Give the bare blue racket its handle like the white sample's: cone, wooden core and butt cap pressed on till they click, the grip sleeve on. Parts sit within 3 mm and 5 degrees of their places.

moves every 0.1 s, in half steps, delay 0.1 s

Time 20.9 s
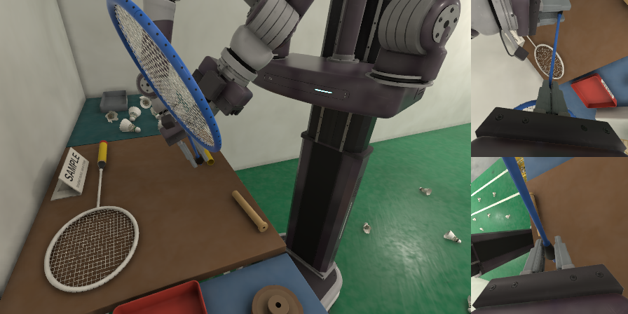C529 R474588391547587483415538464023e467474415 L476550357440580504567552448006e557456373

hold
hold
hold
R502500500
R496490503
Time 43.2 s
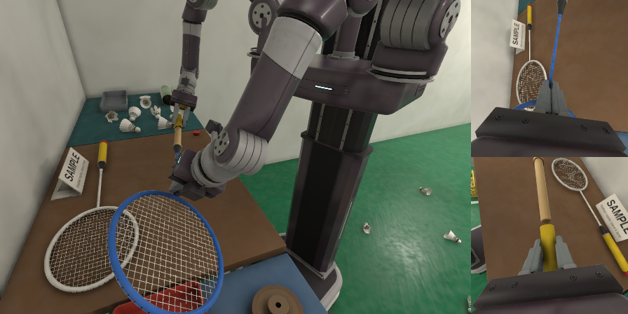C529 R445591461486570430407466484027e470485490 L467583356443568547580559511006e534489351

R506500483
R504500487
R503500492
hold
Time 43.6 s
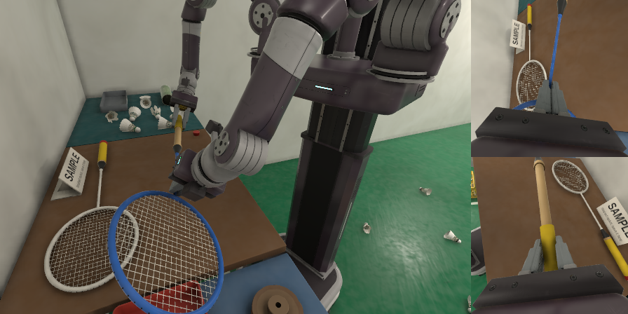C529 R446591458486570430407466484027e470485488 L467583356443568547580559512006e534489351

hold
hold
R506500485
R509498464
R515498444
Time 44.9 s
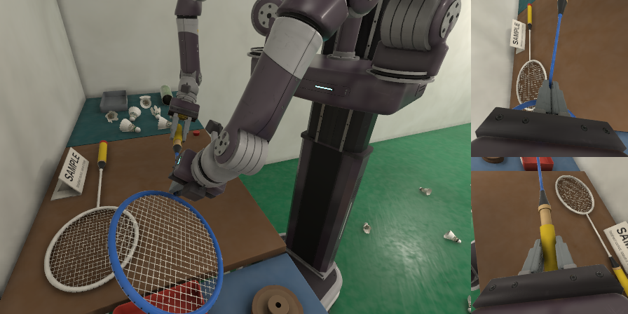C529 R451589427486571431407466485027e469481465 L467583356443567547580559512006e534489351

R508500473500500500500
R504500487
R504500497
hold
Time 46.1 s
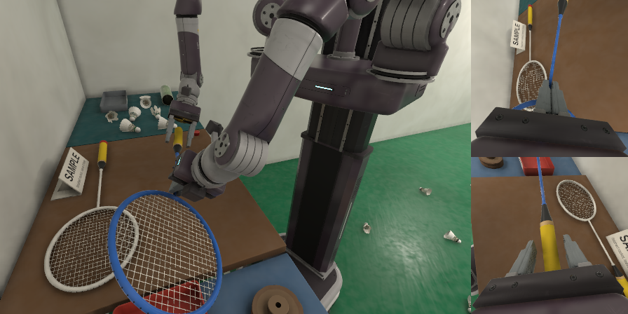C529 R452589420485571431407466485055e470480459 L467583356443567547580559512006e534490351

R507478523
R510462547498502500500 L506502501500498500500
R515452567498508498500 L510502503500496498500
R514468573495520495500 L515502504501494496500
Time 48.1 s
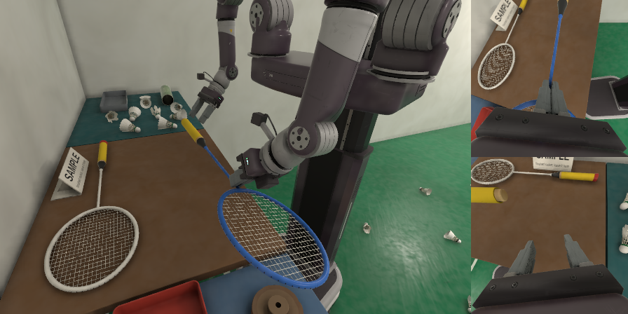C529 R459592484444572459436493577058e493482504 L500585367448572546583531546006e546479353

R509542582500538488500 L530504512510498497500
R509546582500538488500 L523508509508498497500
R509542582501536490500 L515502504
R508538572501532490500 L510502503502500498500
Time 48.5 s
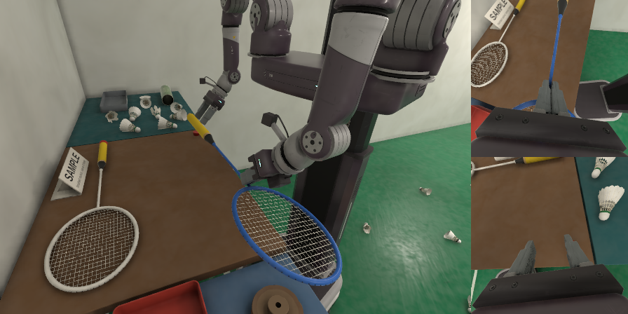C529 R460601500441576474459499591058e497488509 L506586369449571549583526550006e548479352

R508532557501526492500 L508502501
R505520540501518494500 L506502499502500500500
R503512522501510496500 L504502499
R501506510502506498500
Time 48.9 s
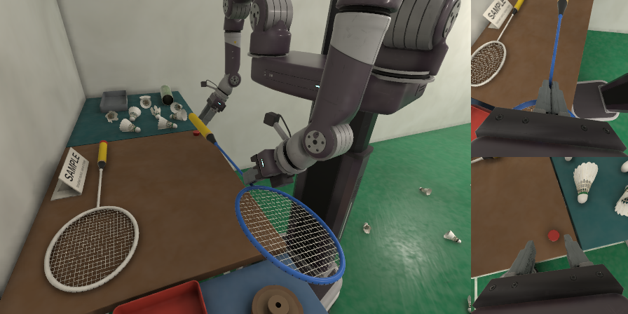C529 R461606512441579484474501597058e499493513 L507586370449570550583525550006e549479352

R501504504 L502502500
hold
hold
R502502500 L502502500
hold
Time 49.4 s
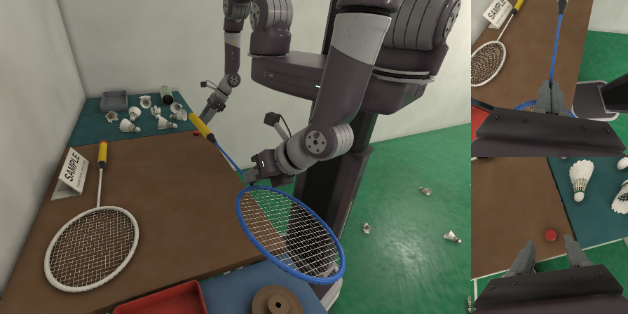C529 R461607512441579485475501597058e499493513 L507586370449571550583525550006e549479352

R500504498
R494510497
R485520496
R473536494
R464548491502500500500
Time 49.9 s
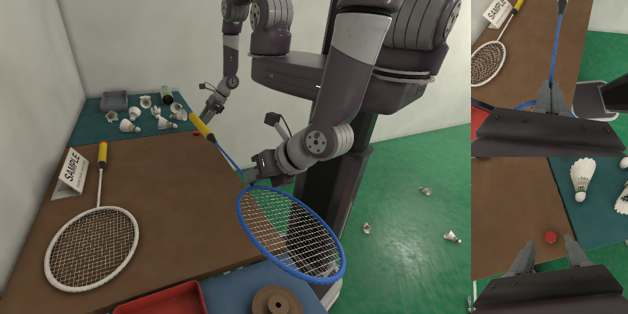C529 R458611511441579484475501597058e496497512 L507586370449570550583525550006e549479352

R467544492
R473534494
R483522496
R492514497
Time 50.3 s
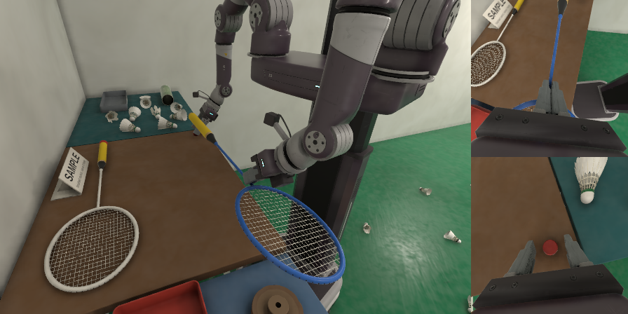C529 R452618510442580485475500597058e491504510 L507586370450571550583525550006e549479352

R496508499
R498506500
hold
hold
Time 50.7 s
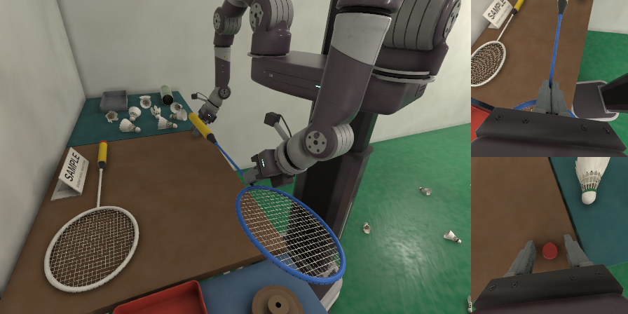C529 R451619510441580485475500597058e490506510 L507586370449570550583525550006e549479352

hold
R500504498500500498484
R500506498500500498460
R500504498500500500460
R502502498500500502490
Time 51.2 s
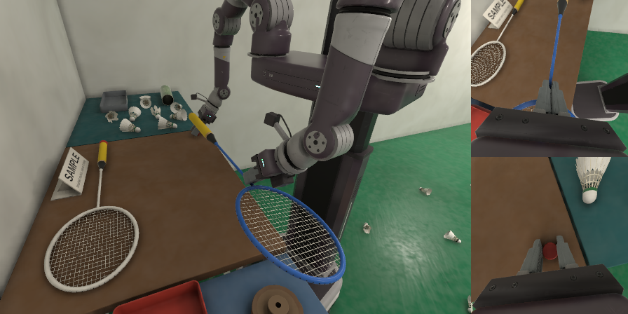C529 R451620510442580485475500597030e490506509 L507586370449570550583525550006e549479352

R502502500500500500490
R502500500500500500490
R500486500 L504502499502500500500
R502468498500500500500 L506502499
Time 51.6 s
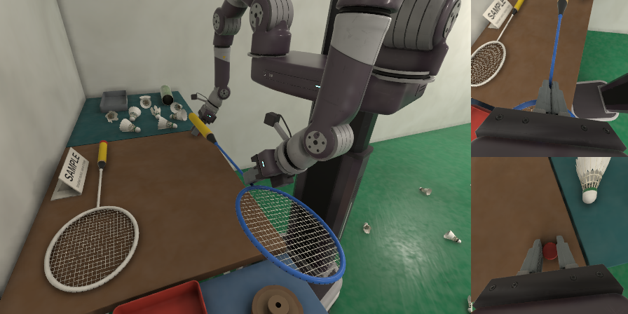C529 R451619510442580485475500597030e490505509 L507586370450570550583524550006e549479352

R505442489497502494500 L508500499502498500500
R509428477492506487500 L512500498504498499500
R513436464485510480500 L516500500504498497500
R516454455482512474500 L518500500506498497500
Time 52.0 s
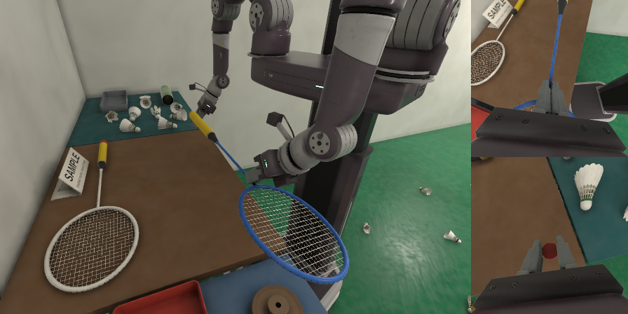C529 R452607507446583485479504598030e489494508 L509585370449570551583523551006e550479351

R516464453480512470500 L520498501506498497500
R518468451480514468500 L525496503508496497500
R518466451480514468500 L531498502508496497500
R520470451480514470500 L534506499510496497500
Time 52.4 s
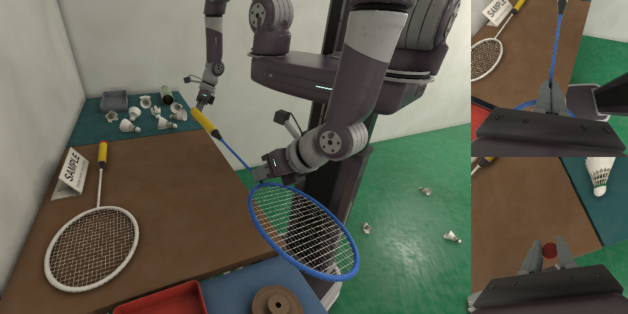C529 R455598498463590477492521597030e483480504 L513584371450569552582519554006e552477350

R520464451482516470500 L533504493508494497500
R521464449482516468500 L529508490506494497500
R520464451482514468500 L525512489506494499500
R520464451482516470500 L518512487504494499500
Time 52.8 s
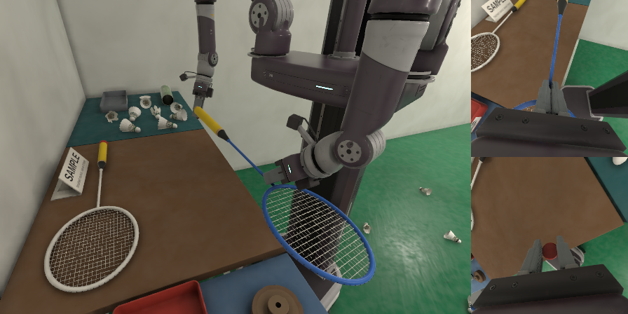C529 R459590486482593468511535593030e474468500 L520585370448566554580514559006e556480345

R520464453482516470500 L514512486502494500500
R520468453482516468500 L513518488
R522468453484516468500 L511516490500498500500
R520468453484516468500 L509514491500498500500
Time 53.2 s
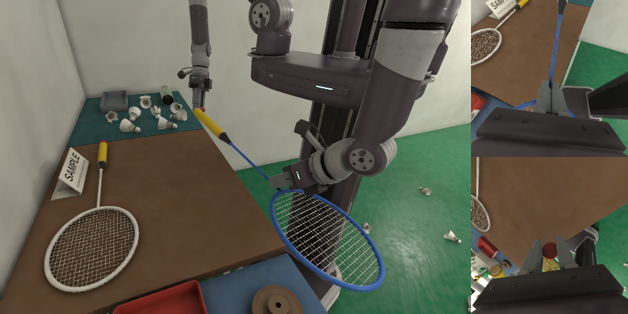C529 R463580477498591458530541586030e470460496 L523587367447566553578513561006e558481343

R520466455484516468500 L507514493
R520466455484518468500 L505512495500498500500
R520466455484518468500
R520466457484516468500 L504508497
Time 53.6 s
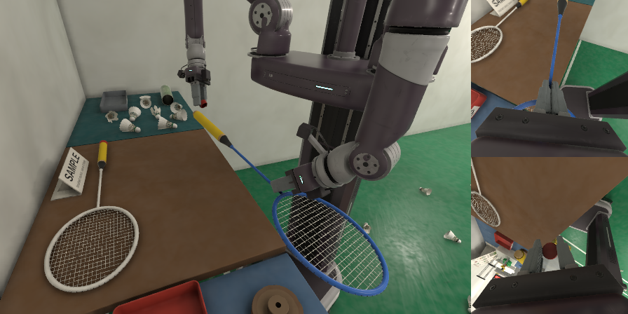C529 R466573469510585449547541578030e469456492 L523587366446566553577513562006e559482342

R520464457484516468500
R520466457486516468500
R517470461486514474500 L502508500
R512478470489512479500
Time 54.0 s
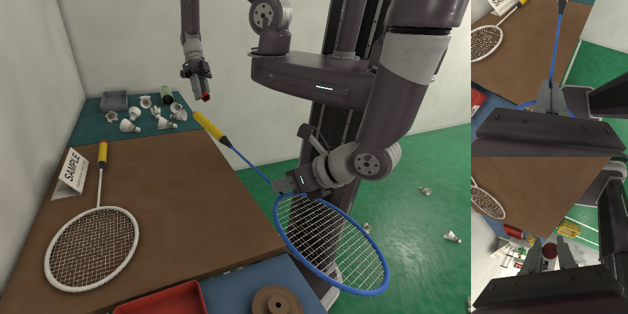C529 R470563459523575438566535567030e469453488 L523588366446566553577513562006e559482342

R508490481492508487500
R505498491495504493500
R504504497
R502506500500500500500
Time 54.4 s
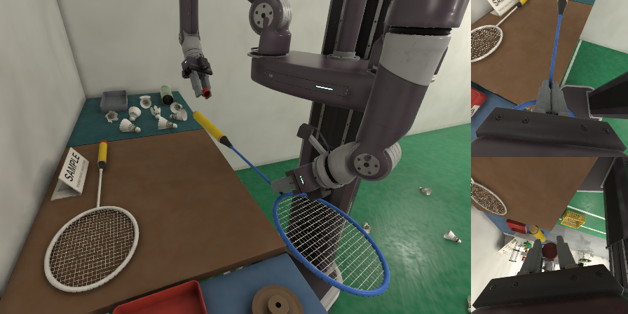C529 R471561456526571434571533563030e468453487 L523588366446566553577513562006e559482342

R502508500
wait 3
L504510499
R502512500 L504514499
hold
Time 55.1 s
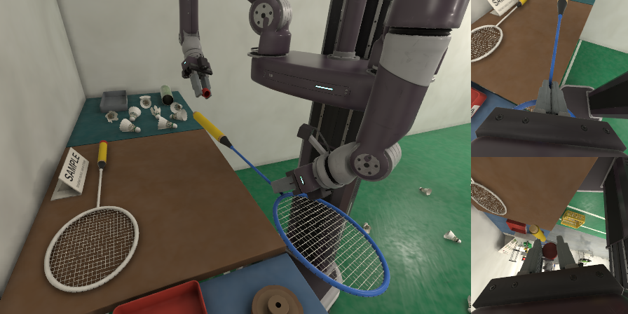C529 R471561456525571434571533563030e468453487 L524588366446566553577513562006e559482342

hold
R504508499
hold
L502508500
hold
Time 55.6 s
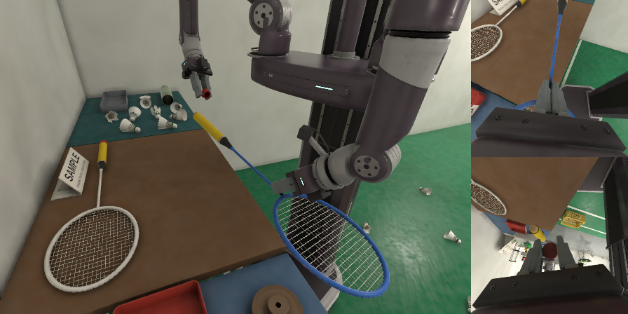C529 R471561456525571434571533563030e468453487 L524589366446566553577513562006e559483342

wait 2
R493510491
R481514480500502500500
R472518470498504500500
R467520464
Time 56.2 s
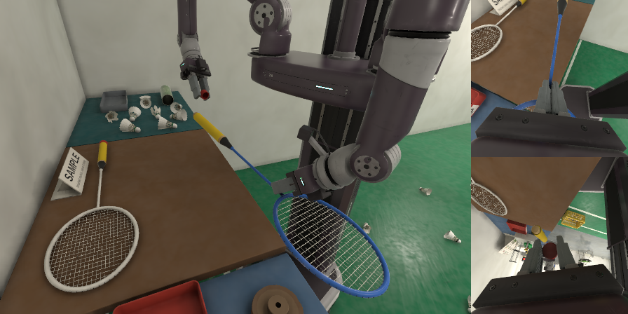C529 R468562454525571434571532562030e465455484 L524588366446566553577513562006e559483342

R472516471498504500500
R485512482
R495508493
hold
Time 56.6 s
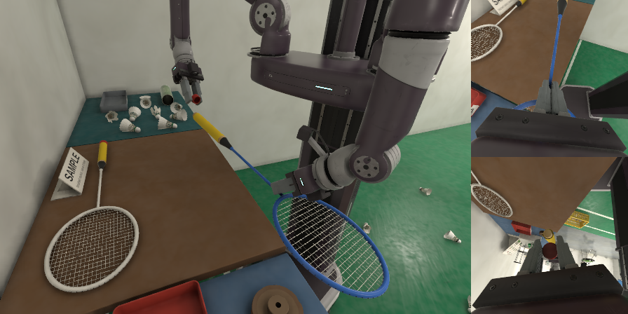C529 R463564448524570433572533561030e462457481 L523589366446566553577513562006e559483342

L502500500500498502500
hold
hold
hold
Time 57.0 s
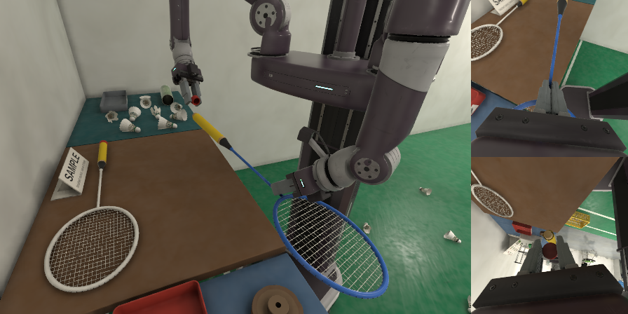C529 R463564448524570433572533560030e463457481 L523589366445565552576513563006e559483342

hold
hold
hold
hold
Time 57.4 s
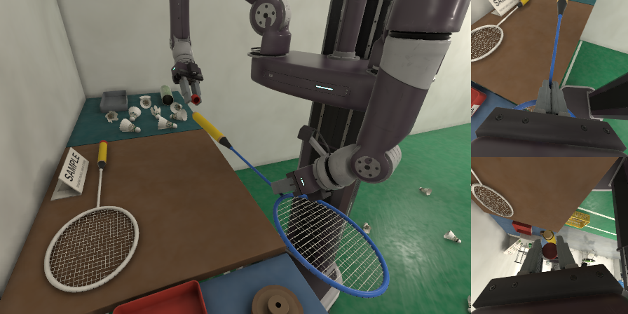C529 R463564448524570433572533561030e462457481 L523588366446565552577513563006e559483342

R499520494
R496536488
R493550481
R491554477
R499544478
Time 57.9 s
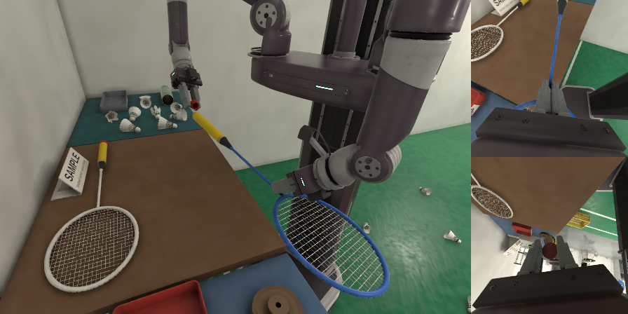C529 R462569446525570433572533561030e459462480 L524588366445565552577513563006e559483342

R508528481
R512516484
R513504488
R509500493
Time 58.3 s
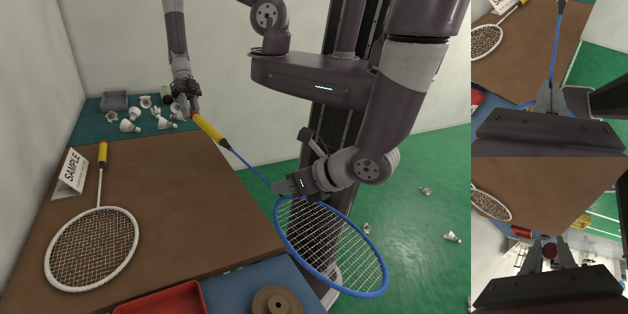C529 R462576442524570433572533561030e455467478 L523589366446566552577513563006e559484341

R506500497500498500500
hold
hold
R507504493
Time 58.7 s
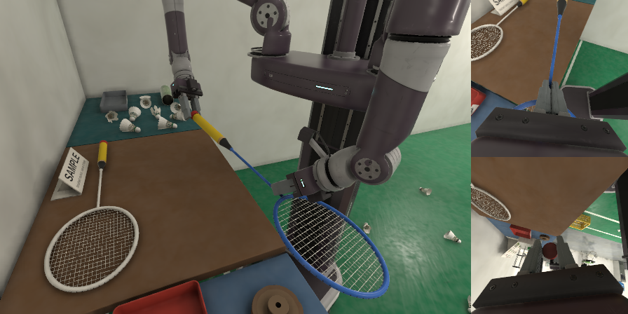C529 R463575441525570433572533561030e455467477 L524589366446565552577513563006e559484341

R511504488
R516504486
R516506484
R516506486
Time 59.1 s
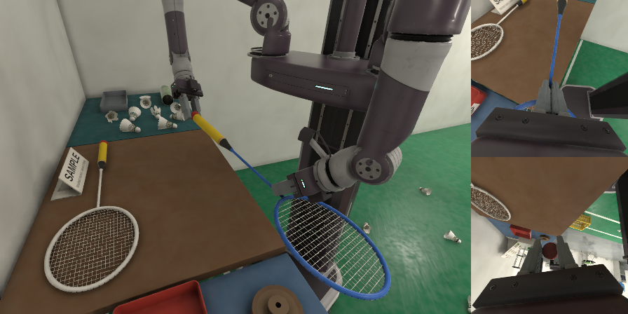C529 R463576440524571433572533561030e455467476 L524589365446566552577514563006e560483341

hold
hold
hold
R507502495
R502502500
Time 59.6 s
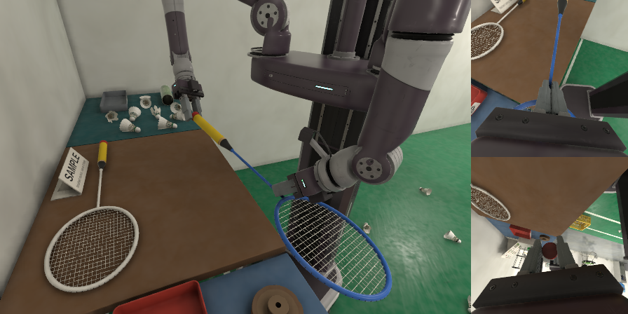C529 R464576439524571433572533561030e455467476 L524589365446566552577514563006e560483341

R499500504
R499500506
R499500506
hold
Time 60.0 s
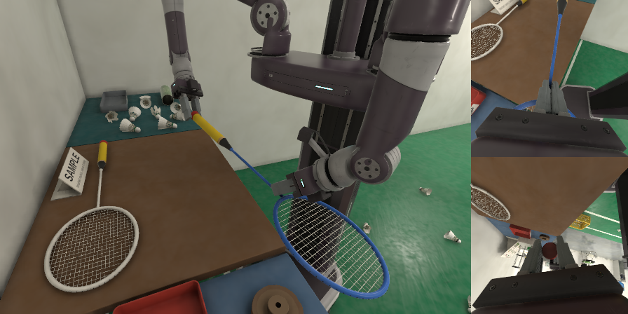C529 R463576440525570433572533561030e455467477 L523589366446566552577513563006e559484341

hold
hold
R502502502500500500528
hold
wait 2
